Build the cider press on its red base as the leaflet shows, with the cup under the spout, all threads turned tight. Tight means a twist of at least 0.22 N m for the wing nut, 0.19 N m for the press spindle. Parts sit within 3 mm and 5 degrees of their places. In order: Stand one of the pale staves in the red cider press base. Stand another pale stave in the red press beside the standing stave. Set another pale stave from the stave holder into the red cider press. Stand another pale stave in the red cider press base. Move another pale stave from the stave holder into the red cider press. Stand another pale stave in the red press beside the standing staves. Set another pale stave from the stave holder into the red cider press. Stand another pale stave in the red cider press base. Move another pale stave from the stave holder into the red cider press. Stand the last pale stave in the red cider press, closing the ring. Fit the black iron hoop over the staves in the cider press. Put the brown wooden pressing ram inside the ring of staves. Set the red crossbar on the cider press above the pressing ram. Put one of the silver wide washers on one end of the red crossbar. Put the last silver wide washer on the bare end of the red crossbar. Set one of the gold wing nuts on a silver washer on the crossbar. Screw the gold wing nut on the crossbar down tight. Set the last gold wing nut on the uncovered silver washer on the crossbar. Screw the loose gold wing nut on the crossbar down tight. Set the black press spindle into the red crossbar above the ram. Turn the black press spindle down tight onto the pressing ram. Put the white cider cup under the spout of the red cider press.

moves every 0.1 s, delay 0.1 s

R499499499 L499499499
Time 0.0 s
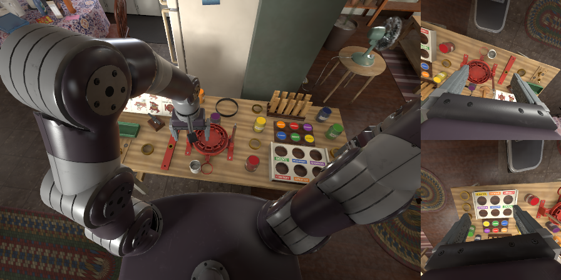C560 R619646315500600500400500498094e579541285 L484642330500600500400500498094e464536286

B500499503
B500495510
B500489521
B500483532
B500478542
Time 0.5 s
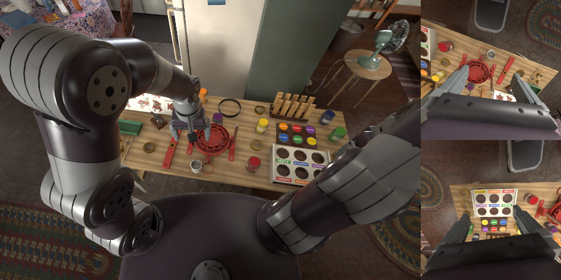C560 R619646315500600500400500498094e580541285 L485642330500600500400500498094e466536286

B500473551
B500469559
B500466567
B501463573
B501460577
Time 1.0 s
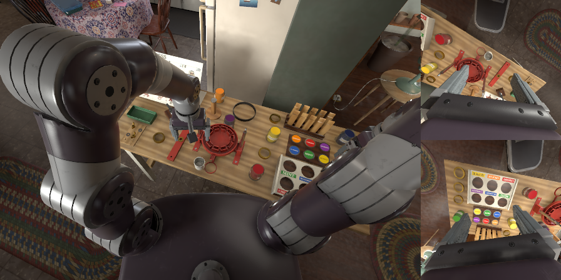C560 R619646316500600500400500498094e579541285 L485642330500600500400500498094e465536286

L499500500 B502458581
B502457583
B502457583
B501458582
B501459580
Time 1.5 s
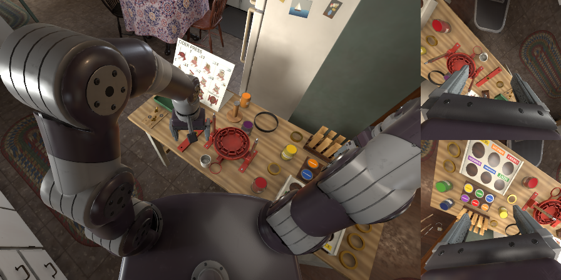C560 R618647315500600500400500498094e579541285 L484642330500600500400500498094e464536286

B501461576
B501463570
B501467564
B500471557
B500476548
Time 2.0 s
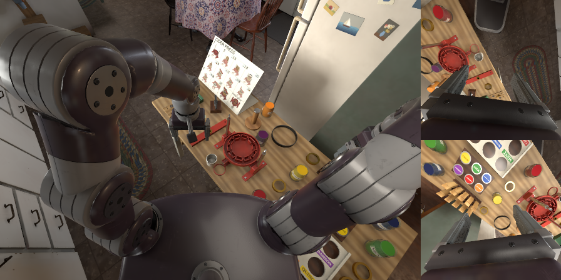C560 R618647315500600500400500498094e578541285 L484642330500600500400500498094e464536286

R497498499 B500480538
B500486528
B500491517
hold
hold
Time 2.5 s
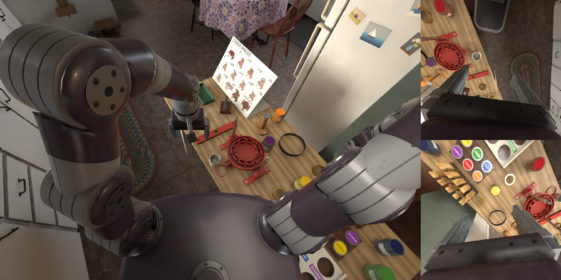C560 R618646315500600500400500498094e578541284 L484643330500600500400500498094e464536286

hold
hold
hold
R501501499500500500460 L498499499
R505508499500497500460 L490500499
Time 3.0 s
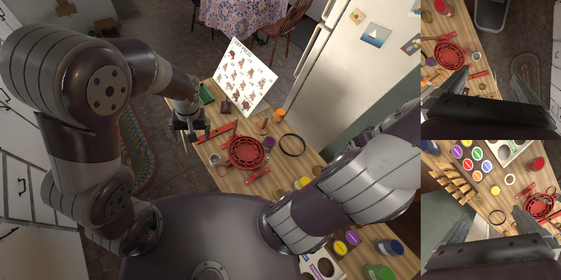C560 R619647315500600500400500498089e579542285 L484642330500600500400500498094e464536286

R511517499500494500460 L478501499
R520531500500491500474 L462502498
R529543500500487499500 L448503497
R534551500500485499500 L439504494
R536554499501484499500 L435505491
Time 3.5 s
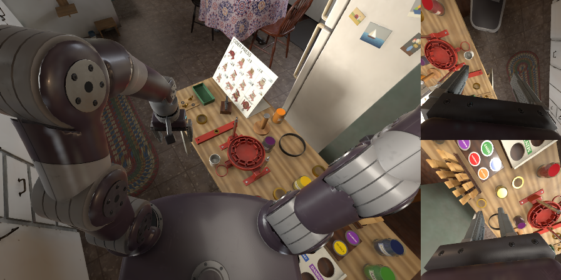C560 R631664316499600499402499480032e594554291 L464644329501600500400501498094e457535284

R537555499501484499500 L434505487
R536555499501484499500 L434504484
R531553499500486499500 L435504479
R524548499500489498500 L436505476
R514537499501493498500 L437505473
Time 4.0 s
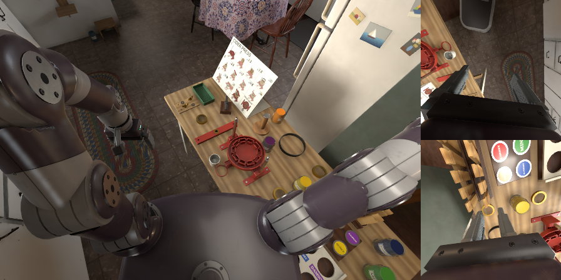C560 R648693316499600499411498455032e612580296 L432647321502600500400502498094e445535281

R505525499 L438505470
R501513500 L439505467
L442505464
L447504464499501502500
R499499499 L453504465
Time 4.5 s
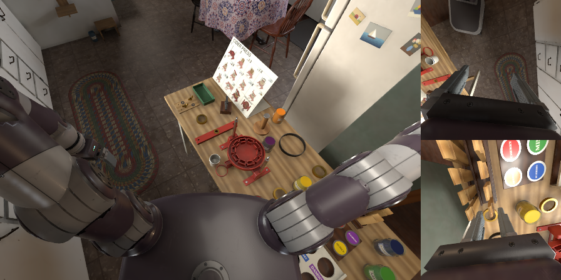C560 R650700317500600500412500453032e614587296 L403649305501600501400501498094e433537277

L465503472
L477502481
L488500490
L495500496
hold
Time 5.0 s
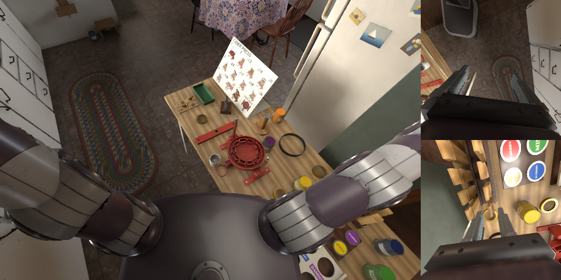C560 R650700317500600500412500453032e614587296 L393650296500600500400500499094e428538275

hold
hold
hold
R499498499 L498499499
hold
R499498499 L498500499
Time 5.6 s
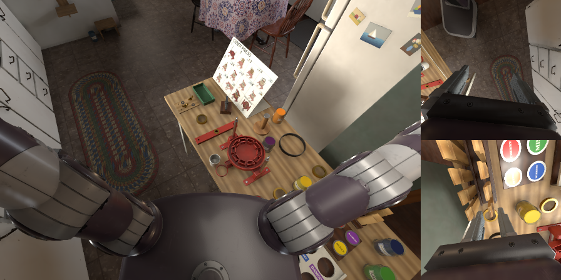C560 R650700317500600500412500453032e614586296 L393650296500600500400500499094e427538275

hold
hold
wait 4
R499508501
R500518503499499500500
R499522503
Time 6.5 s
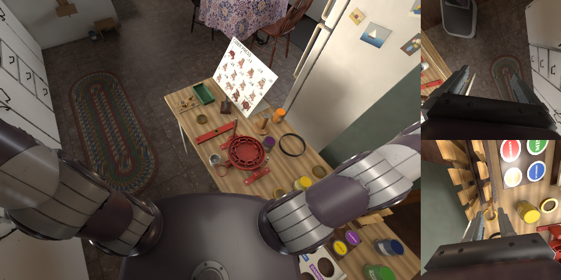C560 R650702317500600500412500453032e615590297 L392650296500600500400500499094e427538275

R500519501
R500512499
hold
R499499499
R499498499500500499468
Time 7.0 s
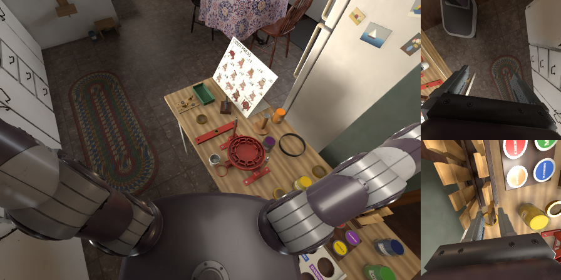C560 R650709317500600499412499452032e616595298 L392650296500600500400500499094e427538275

hold
hold
hold
hold
hold
R499489500
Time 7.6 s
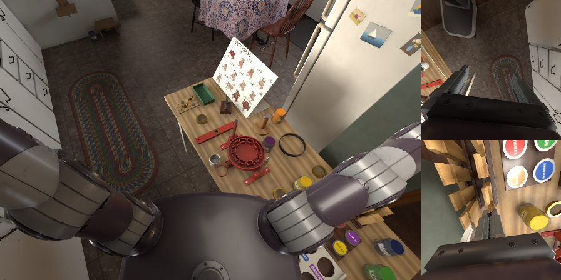C560 R650709317500600499412500452007e616594298 L392650296500600500400500499094e427538275

R499476500
R500460499
R500448499
R500438499
R498433500500501501500
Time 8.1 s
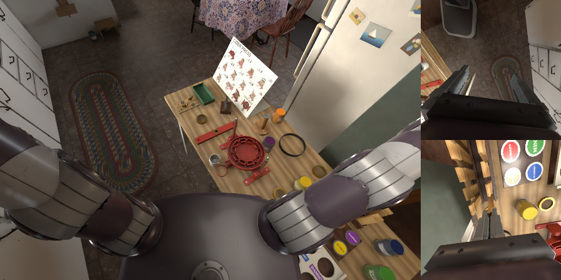C560 R650688317501600500412501452007e611577295 L392650296500600500400500499094e427538275

R489434504500504501500
R478442511500509501500
R461462520500518501500
R447483527500527501500
R440496531500530501500
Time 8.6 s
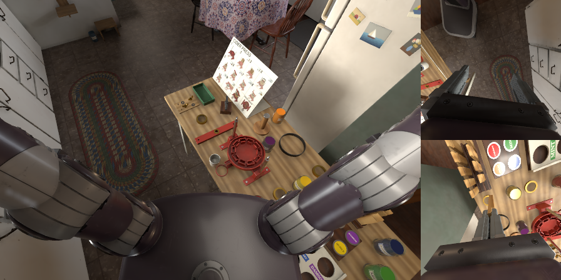C560 R635665325501600500403501475007e596558296 L392650296500600500400500499094e427538275

R438500533500530501500
R438501532500530501500
R438501532501530501500
R438501531501530502500
R438501532501531501500
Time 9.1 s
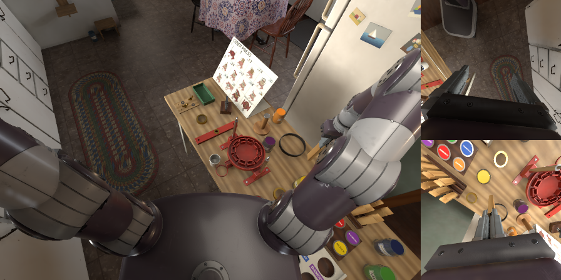C560 R604665341501600500404501529007e579554305 L392650296500600500400500499094e428538275

R438501532501531501500
R438501532501530501500
R439501531501530501500
R439502531501530501500
R439502532501530501500
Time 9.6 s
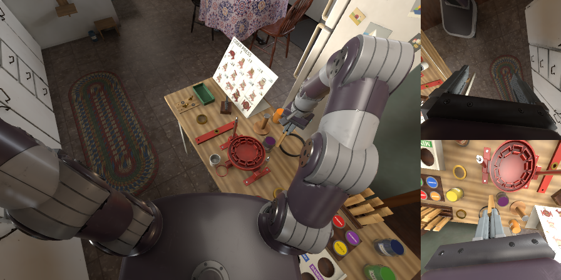C560 R572666357501600500433501574007e562555315 L393650296500600500400500499094e428538275

R439502531501530501500
R442506530501531501500
R447513527501530501500
R461525519501520501500
R477534511501508501500
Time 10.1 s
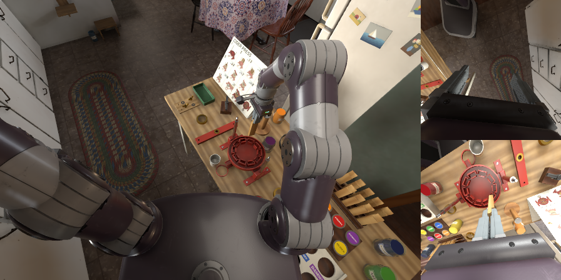C560 R545672371501600500476501597007e547564324 L393651296500600500400500499094e428538275

R490533504
R498525501
R500514499
hold
R500501499
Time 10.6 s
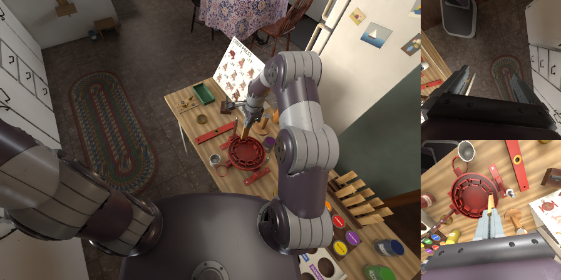C560 R542683372500600500477500597007e545572329 L393650296500600500400500499094e428538274

hold
hold
R501499499
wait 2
R502499499
R502499498
hold
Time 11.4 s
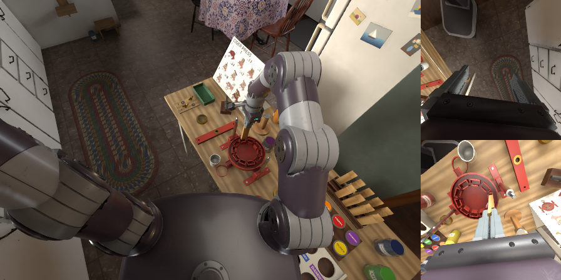C560 R542683372500600500477500597007e546572329 L393651296500600500400500499094e428538275

hold
R501499499
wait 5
R500502498
R499506498
R499507497
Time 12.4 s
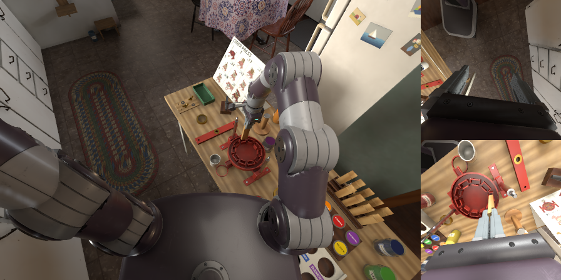C560 R542685371500600500477500597007e545572329 L393651296500600500400500499094e428538275

R500506497
R500503498501501500500
R500501499
R500501499
R501503499
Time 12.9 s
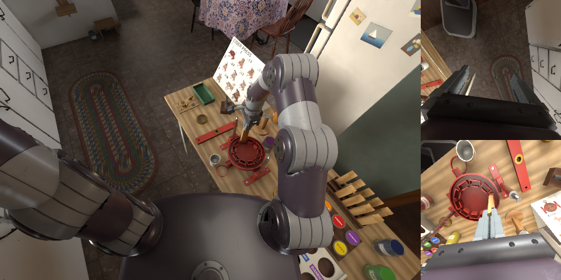C560 R542687371500600501478499598007e545574330 L393651296500600500400500499094e428538275

R501505499
R501504499
R501502499
hold
hold
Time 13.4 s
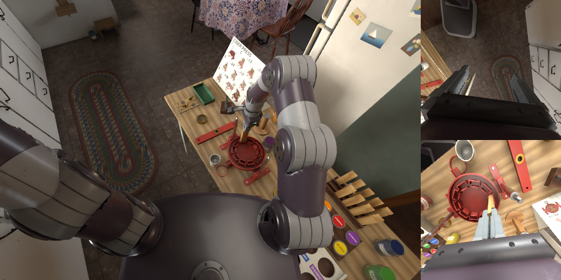C560 R542689371500600501478499598007e545575330 L393651296500600500400500499094e428538275

R501504499
R501509499
R501512499
R501511499500500500517
hold
R501501499
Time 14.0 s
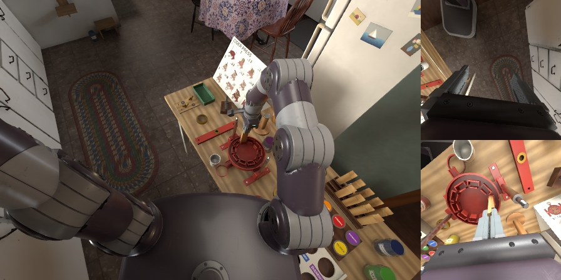C560 R542694371500600500478500598023e545579332 L393651296500600500400500499094e428538275

hold
R500498499
R500489499
R501478499
R502467499
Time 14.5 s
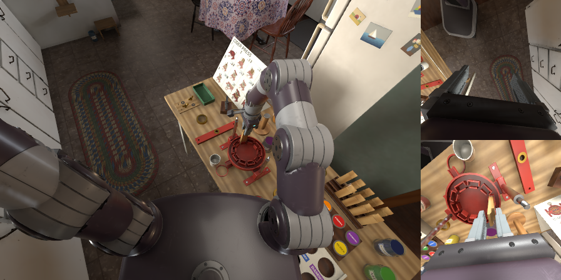C560 R542691371500600501478499598024e545576330 L393651296500600500400500499094e428538274

R506462496500498500508
R521471487500491500500
R537485478500482500500
R550498471499476500500e531486492 Le500501500
R557504467499474500500
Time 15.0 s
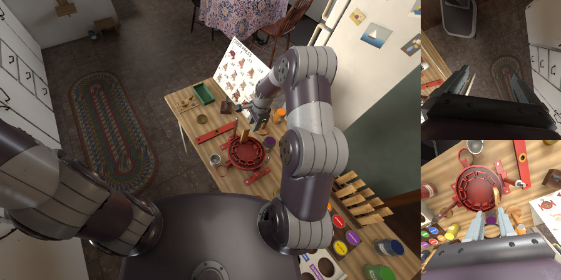C560 R553678365500600502462499592032e554564324 L393651296500600500400500499094e428538275

R559507466499473500500
R559506465500473500500
R558506464500473499500
R558506465500473499500
R558507465499473499500
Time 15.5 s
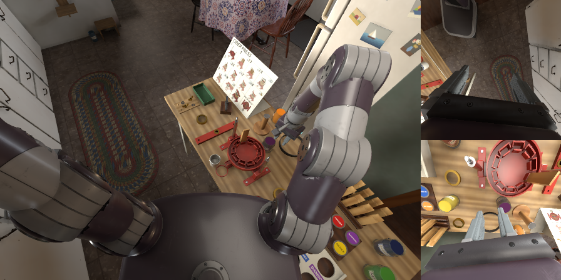C560 R582682349499600501423498564032e574563317 L392651296500600500400500499094e428538275

R559507465499473499500
R559507466500473499500
R559507466500472499500
R558507465499472498500
R558506465499473498500
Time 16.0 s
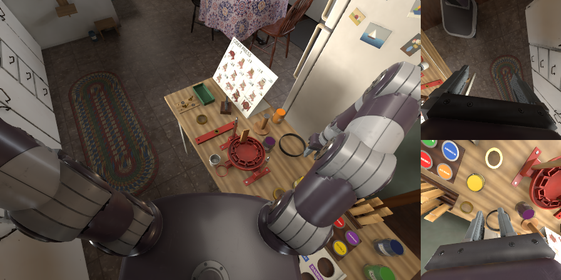C560 R612686332498600501402498520032e594567307 L392651296500600500400500499094e428538275

R558506465500473499500
R559506465500473499500
R558507465500473499500
R556508466500474499500
R548516471500477498500
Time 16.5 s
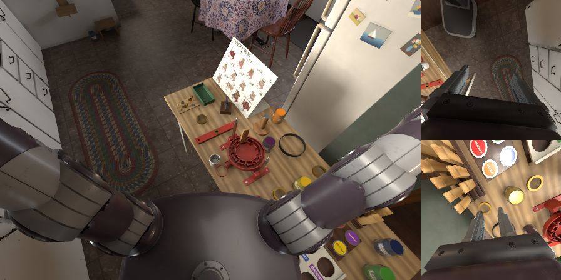C560 R642689315498600501404498472032e611576294 L392651296500600500400500499094e427538275

R537524478499482498500
R521526487499490499500
R508522495500496499500
R502513499
hold
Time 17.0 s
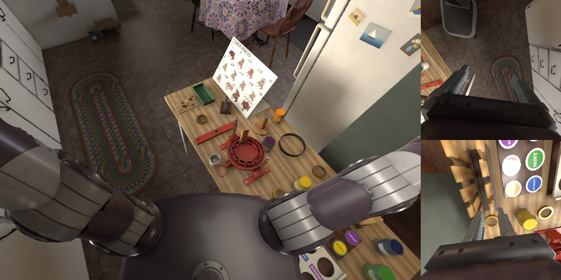C560 R655700308499600500412499452032e617588290 L392651296500600500400500499094e427538275

hold
R499499499
hold
hold
hold
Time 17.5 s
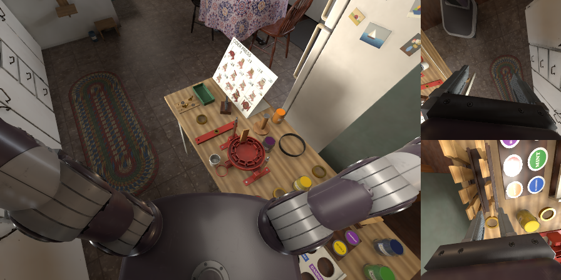C560 R656701308499600500412500452032e617588290 L392651296500600500400500499094e427538275

hold
R499499500
R498499501
hold
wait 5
R499508498
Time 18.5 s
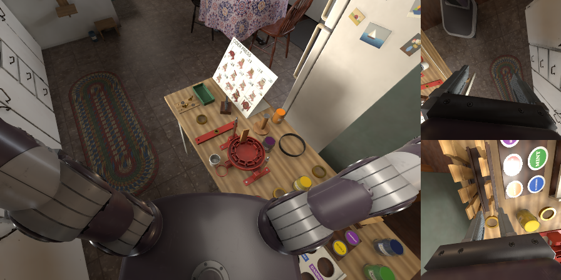C560 R655701308499600500412500452032e617588291 L392651296500600500400500499094e427538275

R498517498500501499500
R498520498
R499518499
R500511499
hold
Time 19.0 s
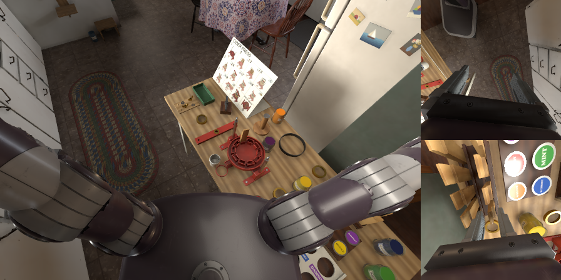C560 R655709308500600500412500453032e619595291 L392651296500600500400500499094e427538275

R499499500
R498498500500500500468
hold
hold
hold
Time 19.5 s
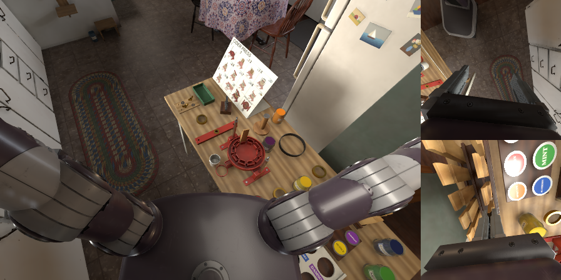C560 R655709308500600500412500453007e619595291 L392651296500600500400500499094e427538275

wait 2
R500488499
R500475499
R500458500
R499446500
R499436500
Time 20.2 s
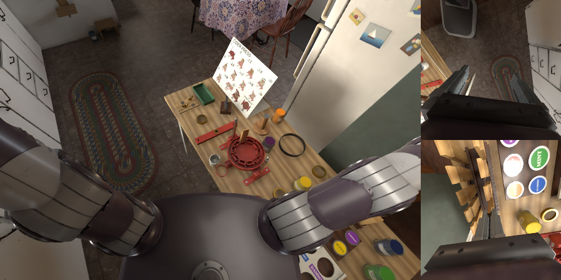C560 R655697308501600500412501453007e615583290 L392651296500600500400500499094e427538275

R497432500
R490434505500505501500
R479441512499512501500
R463459523499524501500
R449475532500535501500
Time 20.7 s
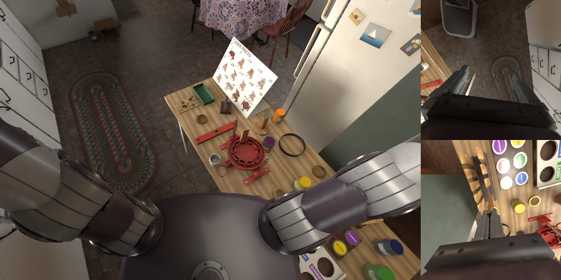C560 R649666311501600500407501464007e602560289 L392651296500600500400500499094e427538275

R442486536500541501500
R440489537500541501500
R440490537501541501500
R440491537501541501500
R440491537501541501500
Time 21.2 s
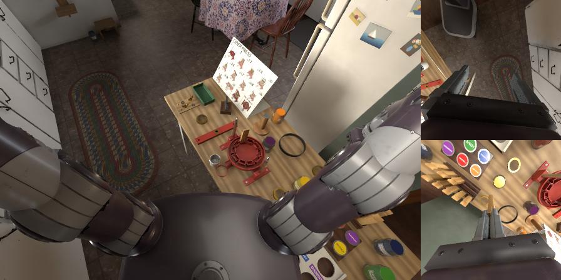C560 R620659329501600500406501534007e584551297 L392651296500600500400500499094e428538275

R439491537501541501500
R440490537501541501500
R440490537501541501500
R440490537501541501500
R440491537501541501500
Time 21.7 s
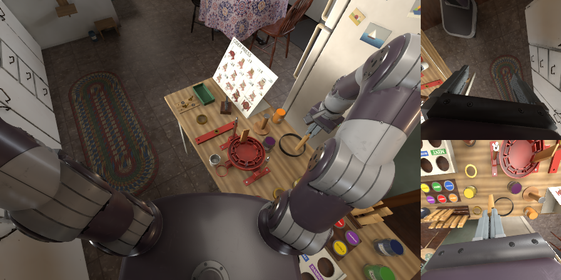C560 R589654348501600500453501588007e567548304 L392651296500600500400500499094e428538275

R440491537501541501500
R441492536501541501500
R444498534501542501500
R450507530501539501500
R465522521501525501500
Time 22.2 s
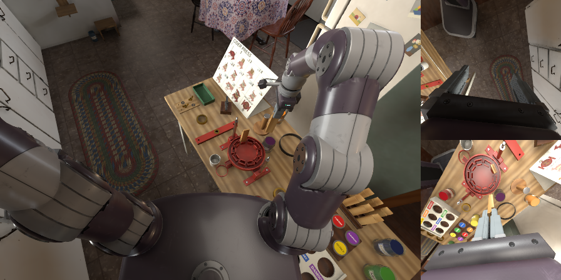C560 R559652366501600499525500597007e553552314 L393651296500600500400500499094e428538275

R481536511501510501500
R493544504
R498546500
R500547499
R500545499
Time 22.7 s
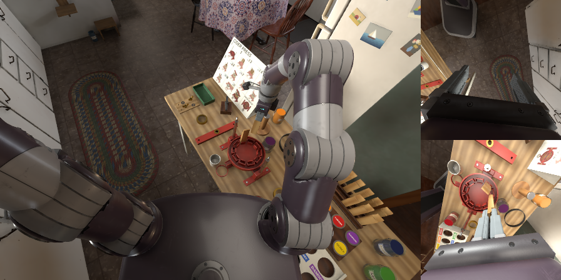C560 R551671370500600500539500592007e551565324 L393651296500600500400500499094e428538275

R500537499
R501527499
R501515499
R501506499
hold
